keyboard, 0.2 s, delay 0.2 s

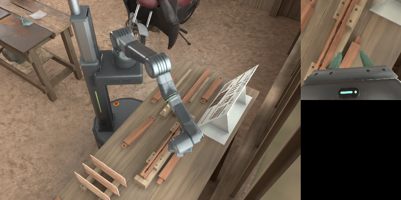R 130 1217 662, 4 93 36, 100 -1 -7, 58. Base. Camera 2072, -1 77 63, 100 1 0

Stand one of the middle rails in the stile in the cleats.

> f1 w1 i1 e8
